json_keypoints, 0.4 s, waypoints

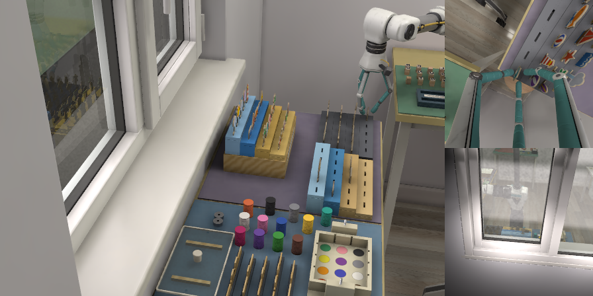R 521 -300 36, 0 0 -100, 99 10 0, 27, tips 0 -20 200, 17 9 199, -17 10 200. Base. Camera 453 1395 937, 26 -80 -54, -95 -31 0
{"arm": {"points": [521.0, -299.7, 155.5, 497.7, -301.9, 35.5, 544.2, -297.2, 35.5], "thumb": [0.0, -20.1, 199.6], "index": [17.0, 9.5, 199.4], "middle": [-17.3, 9.6, 199.9]}, "base": [0.0, 0.0, 0.000]}

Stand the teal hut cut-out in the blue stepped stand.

{"arm": {"points": [518.7, -299.5, 151.8, 500.0, -301.3, 31.7, 537.7, -297.5, 31.8], "thumb": [0.0, -15.0, 199.6], "index": [13.0, 7.5, 199.4], "middle": [-12.4, 6.6, 199.9]}, "base": [0.0, -0.1, 0.000]}
